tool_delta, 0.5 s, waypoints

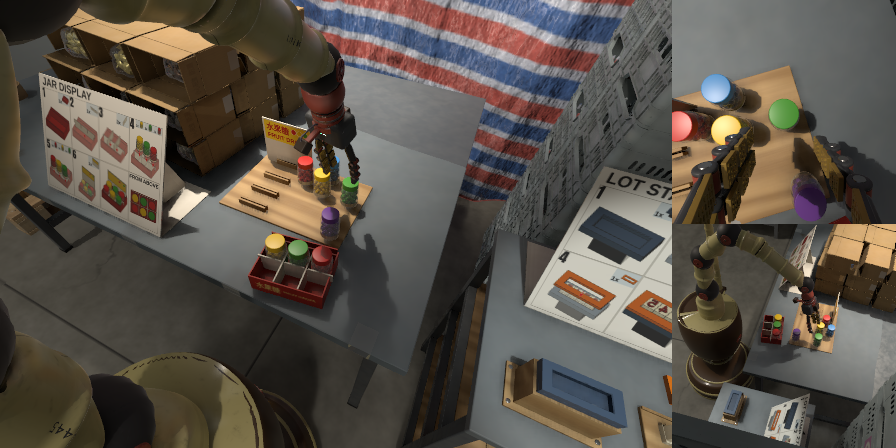R 34 476 586, 20 95 24, 78 0 -62, 64. Base. Camera 632, 3 76 65, 100 -4 0

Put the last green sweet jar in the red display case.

R536503532504503490500 B501500500
